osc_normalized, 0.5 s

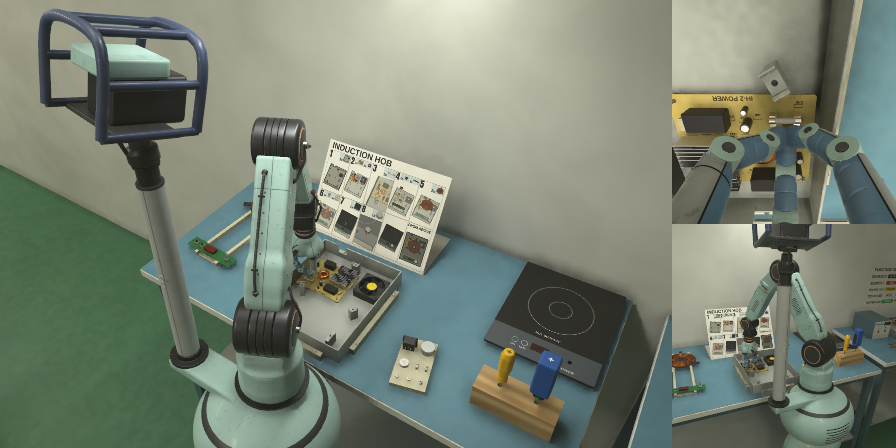R 360 184 56, 0 0 -100, 50 87 0, 0, tips 0 -4 146, 5 5 146, -5 5 147. Base. Camera -524 -570 1201, 62 45 -64, 56 -83 -4

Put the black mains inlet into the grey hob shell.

[-0.004, 0.001, 0.152, 0.000, 0.000, 0.000, 0.29, 0.000, 0.000, 0.000, 0.000, 0.000, 0.000, 0.000, 0.000, 0.000, 0.000, 0.000, 0.000]
